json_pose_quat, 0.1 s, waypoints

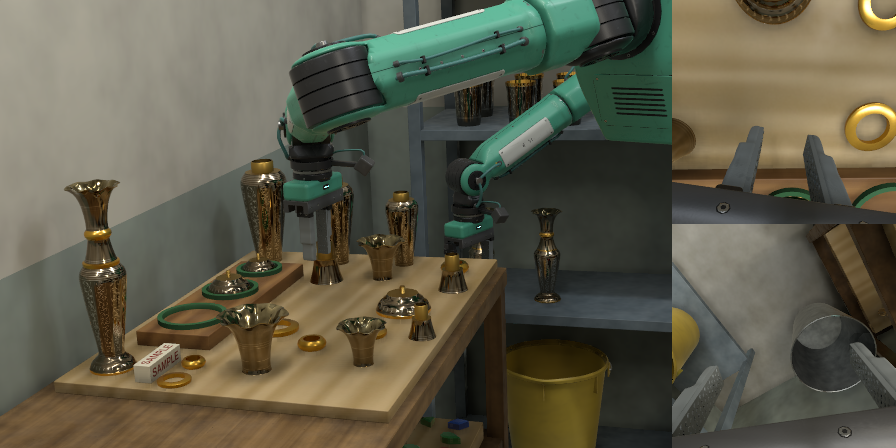R 561 -127 746, 0 0 -100, 0 100 0, 110. L 488 396 939, 1 1 -100, -21 98 1, 36. Base. Camera -692 1599 1394, 67 -71 -24, -74 -67 -6
{"right": {"position": [0.561, -0.127, 0.746], "rotation": [0.000, -0.002, 1.000, 0.001], "gripper": 0.110}, "left": {"position": [0.488, 0.396, 0.939], "rotation": [0.003, -0.105, 0.994, 0.004], "gripper": 0.036}, "base": [0.000, 0.000, 0.000]}

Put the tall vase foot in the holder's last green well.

{"right": {"position": [0.560, -0.127, 0.746], "rotation": [-0.001, 0.000, 1.000, -0.001]}, "left": {"position": [0.417, 0.360, 0.932], "rotation": [0.000, -0.105, 0.994, 0.003]}, "base": [0.000, 0.000, -0.001]}
